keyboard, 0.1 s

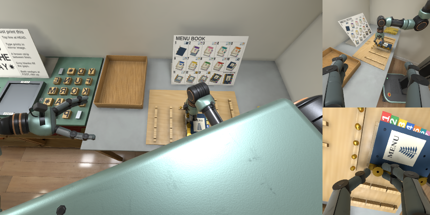R 152 741 320, 0 100 0, 27 0 -96, 25, tips 0 -21 145, 12 21 146, -12 20 146. L -255 461 189, 81 50 32, 37 0 -93, 126, tips 0 75 145, 12 -74 147, -12 -74 147. Base. Camera 816, 0 90 44, 100 0 0

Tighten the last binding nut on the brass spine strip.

R> x7 thumb 0 5 0 index 0 -5 0 middle 0 -5 0
